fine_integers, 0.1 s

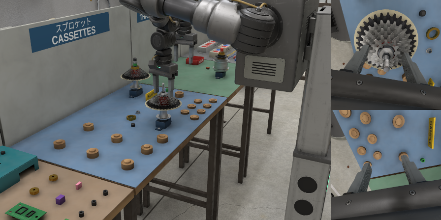R 499 -246 216, 0 0 -100, 100 0 0, 60. L 467 8 148, 0 0 -100, 97 -25 0, 66. Base. Camera -190 1253 648, 43 -82 -38, -89 -46 0
49869,-24596,21586,22217,22193,36,6018,46691,823,14791,-24787,-19240,2,6624,0,0,0

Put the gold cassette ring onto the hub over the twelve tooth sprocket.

51300,-21883,19914,22243,22223,73,6018,46869,1761,16340,-24794,-19250,-4,6624,-1,0,0
